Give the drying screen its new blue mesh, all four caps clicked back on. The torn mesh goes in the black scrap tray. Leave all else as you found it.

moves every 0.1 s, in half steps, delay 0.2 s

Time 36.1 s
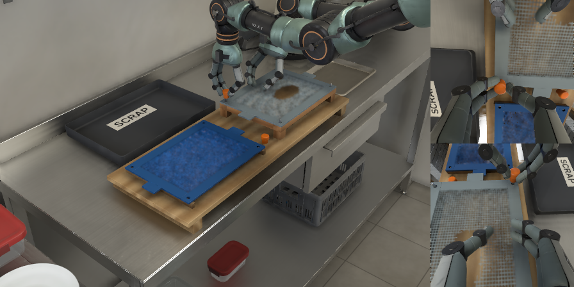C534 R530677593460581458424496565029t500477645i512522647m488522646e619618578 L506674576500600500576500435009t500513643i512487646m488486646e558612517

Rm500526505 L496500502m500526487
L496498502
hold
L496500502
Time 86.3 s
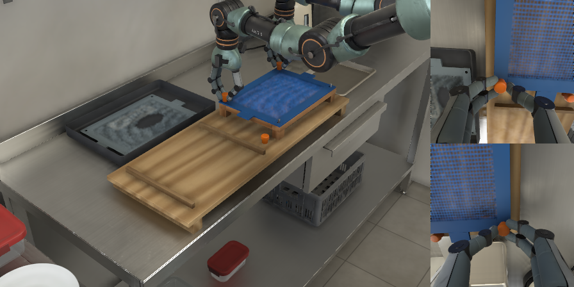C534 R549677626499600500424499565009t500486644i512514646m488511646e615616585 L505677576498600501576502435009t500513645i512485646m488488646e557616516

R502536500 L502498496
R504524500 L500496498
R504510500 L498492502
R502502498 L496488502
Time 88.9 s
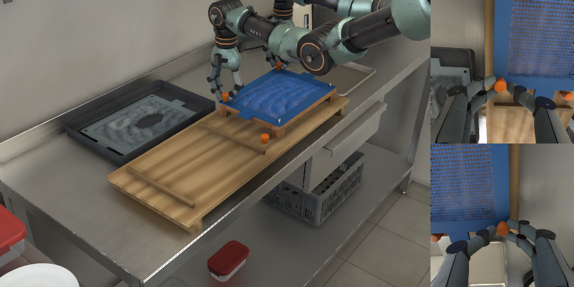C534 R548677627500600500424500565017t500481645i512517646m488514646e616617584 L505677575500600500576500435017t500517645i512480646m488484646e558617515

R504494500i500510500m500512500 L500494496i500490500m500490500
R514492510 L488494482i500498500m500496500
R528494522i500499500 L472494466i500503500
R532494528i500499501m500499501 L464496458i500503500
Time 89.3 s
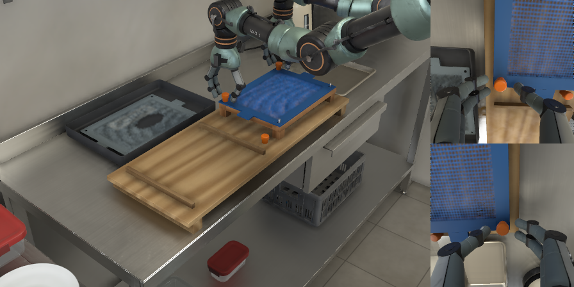C534 R549677628500600500424501565042t500471645i512530646m488529646e616618584 L504677574500600500576500435042t500529645i512469647m488472646e558618515

R528494526 L466496462
R520496516 L480498476
hold
L502496498
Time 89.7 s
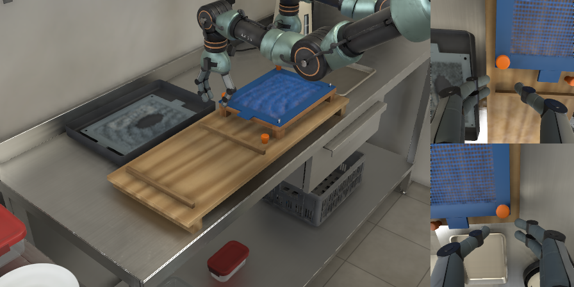C534 R554676633500600500424500565041t500470645i512529647m488529647e619619587 L497677567500600500576500435041t500530645i512471647m488472646e554619511

hold
hold
hold
B496500500
B486500500
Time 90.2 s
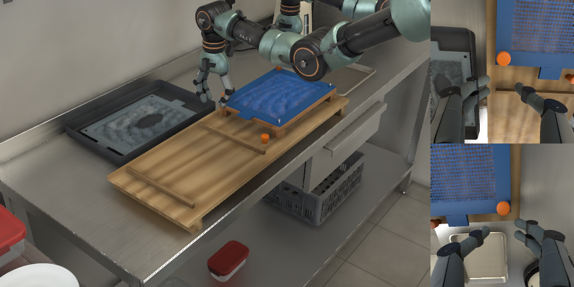C534 R554676633500600500424501565041t500470645i512529647m488528647e619620587 L497676567500600500576500435041t500530645i512471647m488472646e554618511

B470500500
B455500500
L514490488 B444500500
B440500500
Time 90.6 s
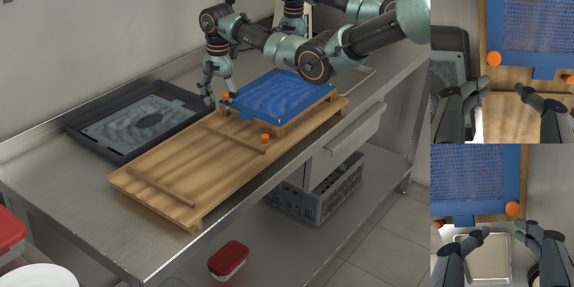C534 R561677628501600499424501565041t500470645i512529647m488528647e628620580 L504677562501600499576499435041t500530645i512471647m488472646e562619504

B441499499
B447499499
B457500500
B472500500
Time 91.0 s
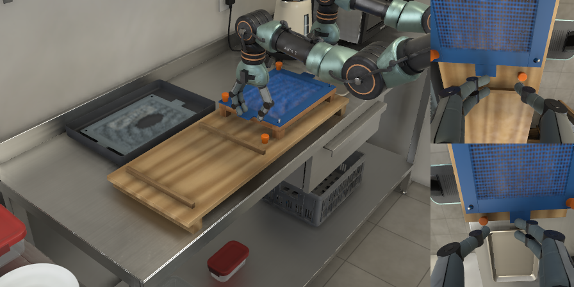C534 R582675610500600500424500565041t500470645i512529647m488528647e646620565 L525676544500600500576501435041t500530645i512471647m488472646e581619489

B488500500
hold
hold
hold
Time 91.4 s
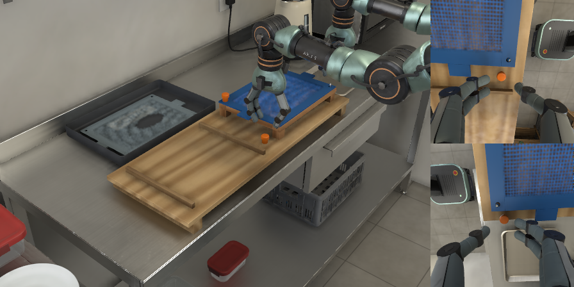C534 R587676606500600500424500565041t500470645i512529647m488528647e652619560 L530676540500600500576500435041t500530645i512471647m488472646e586618484

hold
hold
hold
hold
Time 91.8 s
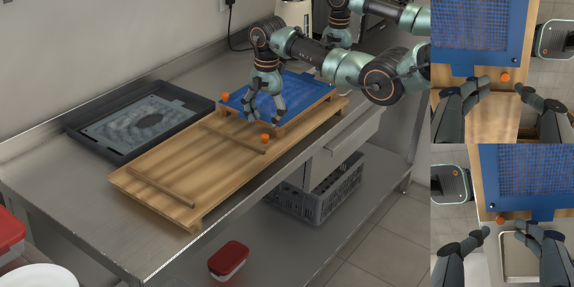C534 R586676607500600500424501565041t500470645i512529647m488528647e652620560 L529677541500600500576500435041t500530645i512471647m488472646e586619484

hold
hold
hold
R504520496t500504501i500494500m500494500 L506520494t500496500i500505500m500505500
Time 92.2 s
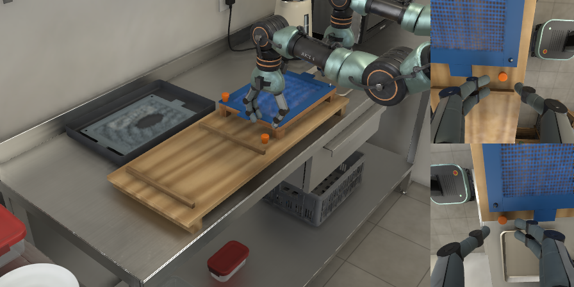C534 R587676606500600500424501565041t500470645i512529647m488528647e652619560 L529677541500600500576500435041t500530645i512471647m488472646e586619484

R506542494 L510542492
R508554494t500505501i500494500m500494500 L508554492t500496500i500505500m500505500
R504548498t500506500i500494500m500494500 L502546498t500496500i500505500m500505500
R502532498t500506500i500494500m500494500 L502530498t500496500i500505500m500505500
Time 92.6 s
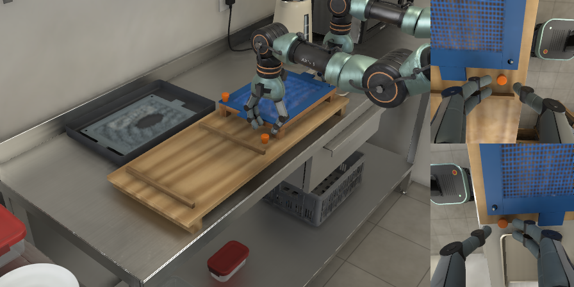C534 R587683606500600500424501565032t500474646i512523647m488523647e652620560 L530684540500600500576500435033t500526645i512476646m488476646e587619483

R502514498t500507500i500494500m500494500 L502514498t500496500i500505500m500505500
R502502498t500506500i500494500m500494500 Lt500496500i500505500m500505500
Rt500506500i500494500m500494500 Lt500496500i500505500m500505500
R504496498t500506500i500494500m500494500 Lt500496500i500505500m500505500
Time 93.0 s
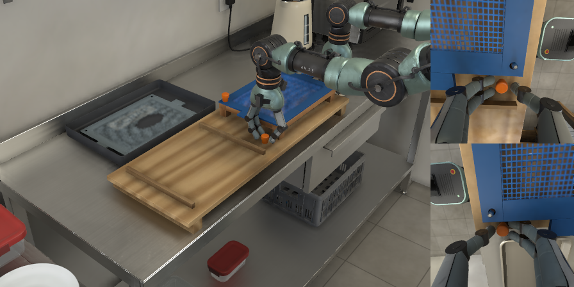C534 R587688606500600499424501565018t500482646i512517647m488517647e652619560 L530688540500600500576500435023t500521645i512481647m488481646e586619483

Rt500501499i500494499m500499499 Lt500496500i500505500m500505500
Rt500504498i500497499m500496498 L502498498t500496500i500505500m500505500
R502494498t500509496i500495497m500493497 L502494498t500501500i500505500m500505500
R502470498t500513495i500494497m500491497 L502472498t500498499i500502499m500502499
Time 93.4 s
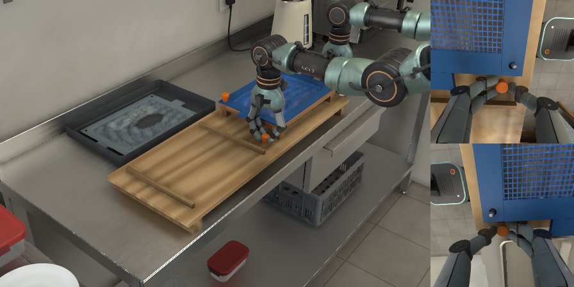C534 R587688606500600500424501565014t500483646i512513647m488515647e652619560 L530688540500600500576500435014t500518645i512486647m488486647e586619483

R502444496t500512496i500493497 L504446498t500492497i500504498m500504498
R500426490 L512426502t500486495i500507497m500507497
R498426480t500510496 L522426506i500508497m500508497
R492450468m500491497 L536450516t500488495i500510496m500509496
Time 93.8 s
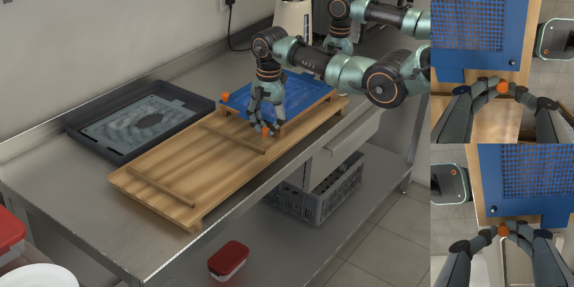C534 R587679605500600500424500565012t500485646i512513647m488514647e652621559 L531679540500600500576500435012t500516645i512487646m488487646e588620483

R490480460 L544480520m500510496
R494498472 L532498514
hold
hold
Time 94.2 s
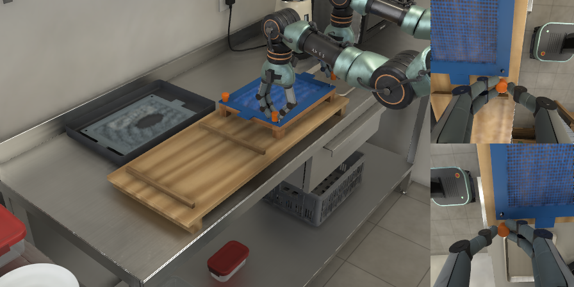C534 R585673599500600500424500565012t500485646i512513647m488514647e651622555 L538673544500600500576500435011t500516645i512487646m488488646e592622486

hold
R494498486t500512495i500491497m500489496 L508496506t500486494i500512495m500512495
R488498478t500518492i500486495m500484494 L516498514t500477488i500519491m500518491
R490506480t500521490i500484493m500482492 L514504512t500474486i500522489m500521490
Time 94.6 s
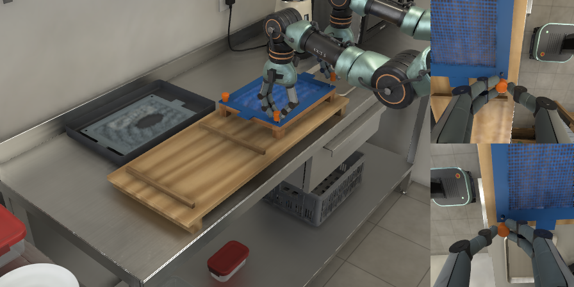C534 R584673599500600500424501565012t500485646i512513647m488514647e650622554 L538673544500600500576500435011t500515645i512487646m488488646e593621486

R498514492 L506514504t500474486m500521490
R502520498 L502524500
R502518500m500483493 L502530498
R502512498 L502532496
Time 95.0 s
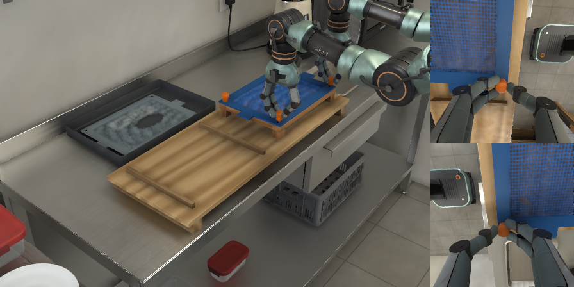C534 R583676596500600500424501565010t500486645i512512646m488514647e650621553 L539676547500600500576500435009t500515644i512488646m488489646e593621487

R502508498t500522489i500484493m500482492 L500538496
R500512500t500524487i500482492m500479491 L500538496
R500518500t500527485i500479490m500477489 L500536496
R500528500t500528485i500478490m500476489 L500524496
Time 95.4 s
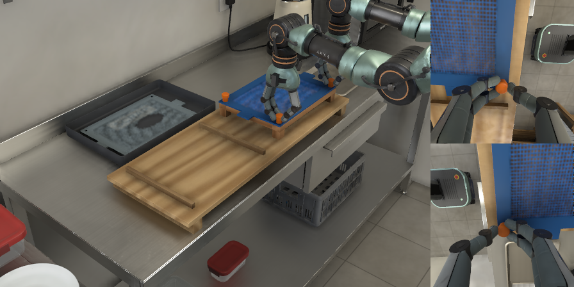C534 R583677596499600500424499565010t500486645i512512646m488514647e649621554 L540677547499600501576502435009t500515644i512489645m488489645e592620487

R500540500 L500512496
R500540500t500528484 L500504498
R502536500 L500498498
R502524500 L500496498
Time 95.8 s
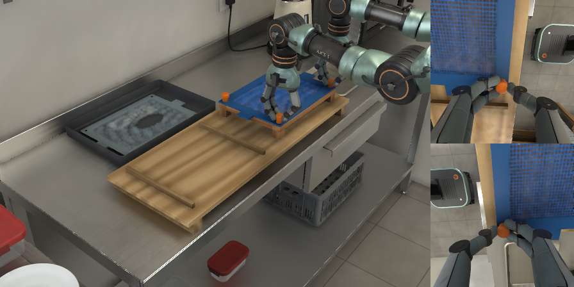C534 R583677596499600501424499565010t500485645i512511645m488513646e649620554 L540677546499600501576501435009t500515644i512488646m488489645e592620487

R504510498 L500492500
R504502498 L498488500
R504498498 L498486500
R504496498
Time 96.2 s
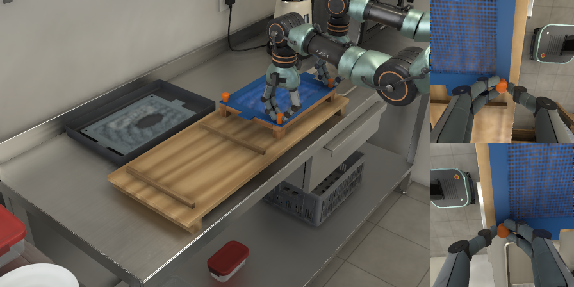C534 R583677596500600500424500565010t500485645i512511645m488513646e650621553 L540676546500600500576500435009t500515644i512488646m488489646e593621487

hold
hold
Rt500527486i500481491m500479490
Rt500521490i500485493m500483493
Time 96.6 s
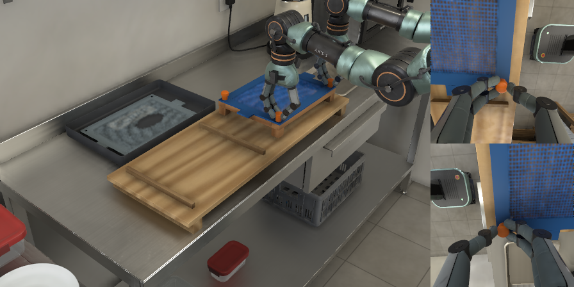C534 R582677596500600500424500565010t500485645i512511646m488513646e650622553 L539675547500600500576500435009t500515644i512488646m488489646e593621487

L502498496
R504494498 L502502496
R504490498 L502506496
R504490498t500522490i500484493 L502506496
R504492498t500525488i500482492m500480491
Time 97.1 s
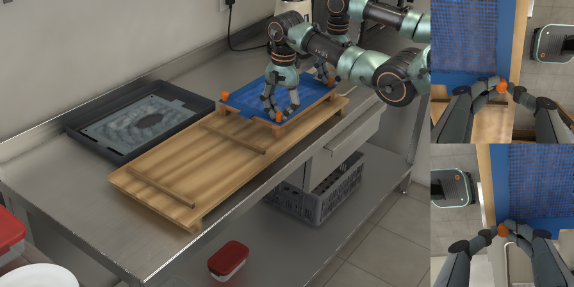C534 R582676596500600500424500565010t500485645i512511646m488513646e650622553 L539676546500600500576500435009t500515644i512488646m488489646e593621487

R502492500t500528485i500480490m500478489
Rt500529484i500479489m500477489
hold
hold
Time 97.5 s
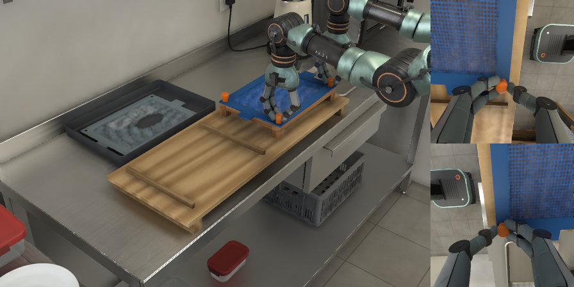C534 R583676596500600500424500565010t500486645i512511646m488513646e650621553 L539677546500600500576500435009t500515644i512488646m488489646e593621487

R504502498t500522489i500484492m500482492 Lt500480491i500517493m500516493
R504508498t500508497i500494498m500494498 Lt500493497i500506498m500506498
Rt500499500i500501500m500501500 Lt500501500i500499500m500499500
R502500500t500498500i500502500m500502500 Lt500502500i500498500m500498500
Rt500497500i500503500m500503500 Lt500503500i500497500m500497500
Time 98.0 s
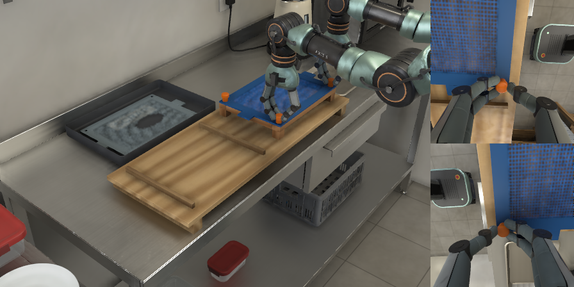C534 R583677596500600500424500565011t500485645i512512646m488514646e650621553 L539677546500600500576500435011t500516644i512488646m488489646e593621487

Rt500497500i500504500m500504500 Lt500503500i500496500m500496500
R502498498t500488500i500515500m500513500 L502498498t500513500i500485500m500484500
R504492500t500480500i500524500m500520500 L502492498t500521501i500473500m500476501
R512478508t500482500m500519500 L494476488t500517501i500479500
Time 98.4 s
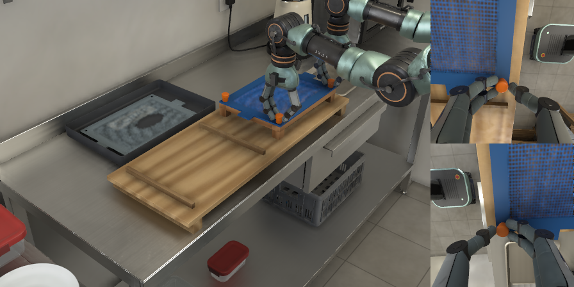C534 R583677596500600500424501565019t500481646i512516646m488517647e650621553 L539677546500600500576500435019t500520645i512484646m488485646e593621487

R524460518502500502500i500513500 L484460474i500488500
R542448524506500506500 L480448454504500506500i500497500
R558440527508500510500 L483440438510500510500
R574438527512500514500 L487436424514500516500t500501500
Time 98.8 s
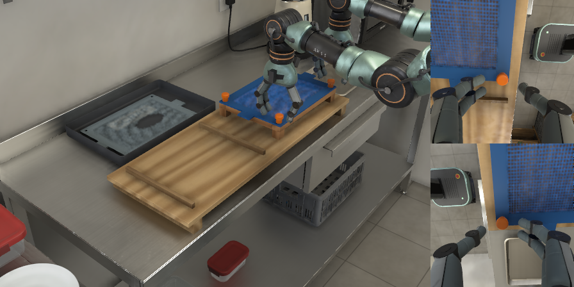C534 R586672599499600501424499565058t500462646i512537646m488537647e653624553 L537672543500600500576501435059t500538646i512462646m488463647e593623484

R580436525516500518500 L489436418516500518500
R570448519514500516500 L495448430512500516500
R552460515512500512500 L495460446510500512500
R524480508 L496480474
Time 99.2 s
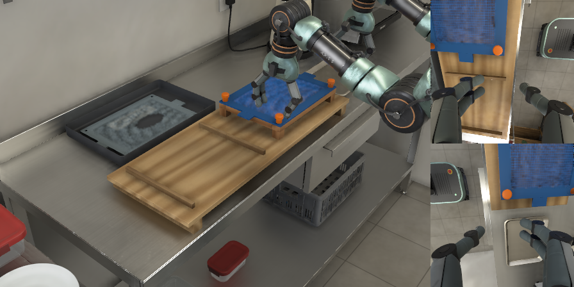C534 R600659605488599510425484564060t500461646i512538646m488538647e665634553 L533659528488599511575516436060t500539646i512462646m488462647e596633472

hold
R500498500 L498498500
L500498500
hold
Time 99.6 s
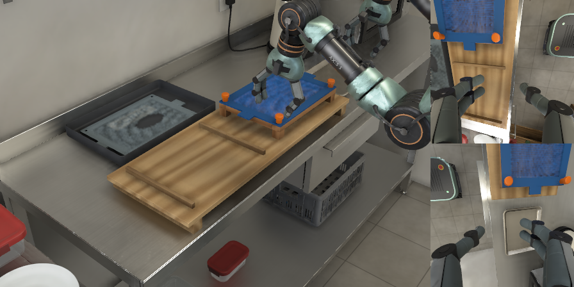C534 R604656607485598513426479564060t500461646i512538646m488538647e667635553 L532656523485598514574520436060t500539646i512462646m488462647e595635469

hold
hold
hold
R500500500
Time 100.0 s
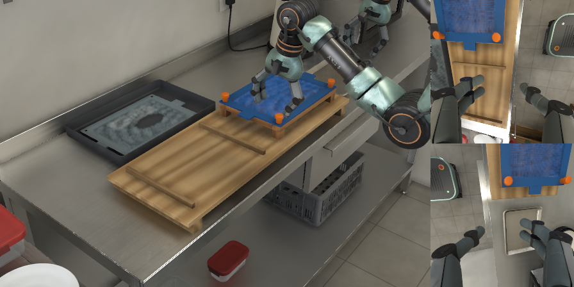C534 R605655607485598513426480564060t500461646i512538646m488538647e668635553 L533655523485598513575520436060t500539646i512462646m488462647e596635469

hold
hold
hold
hold
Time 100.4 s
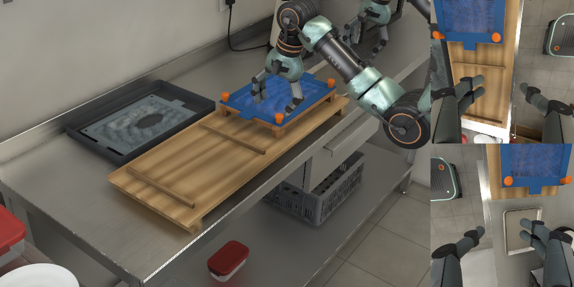C534 R604656607485598513426480564060t500461646i512538646m488538647e667635553 L532656523485598513575520436060t500539646i512462646m488462647e595635469

hold
hold
hold
hold
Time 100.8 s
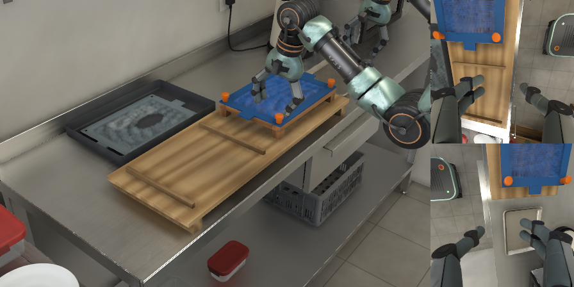C534 R604656607485598513426480564060t500461646i512538646m488538647e667635553 L532656523485598513575520436060t500539646i512462646m488462647e596635469

hold
hold
hold
hold
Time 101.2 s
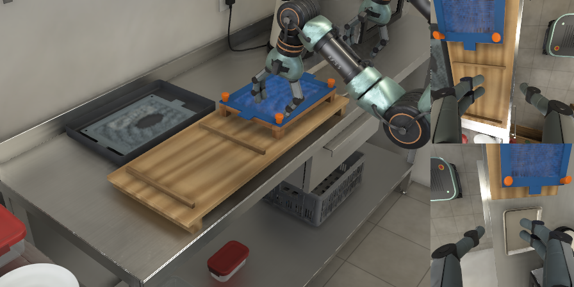C534 R604656607485598513426480564060t500461646i512538646m488538647e667635553 L532656523485598513575520436060t500539646i512462646m488462647e596635469

done
